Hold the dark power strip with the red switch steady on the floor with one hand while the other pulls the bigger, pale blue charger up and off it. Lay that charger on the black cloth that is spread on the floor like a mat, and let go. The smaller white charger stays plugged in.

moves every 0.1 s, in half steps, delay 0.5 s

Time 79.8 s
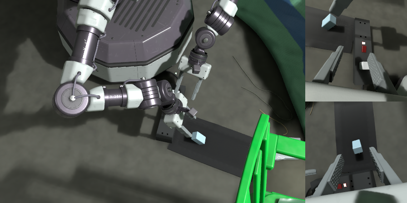C561 R533826400551585487475500403061e440747387 L526830433470572438410500543058e582759527

hold
hold
hold
hold
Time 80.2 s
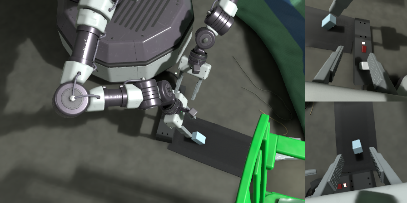C561 R533826400551585487475500403061e440748387 L526830433470572438410500543058e582759527

hold
hold
hold
hold
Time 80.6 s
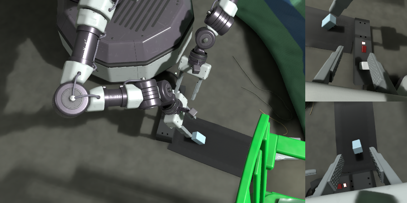C561 R533826400551585487475500403061e440748387 L526830433470572438410500543058e582759527

done
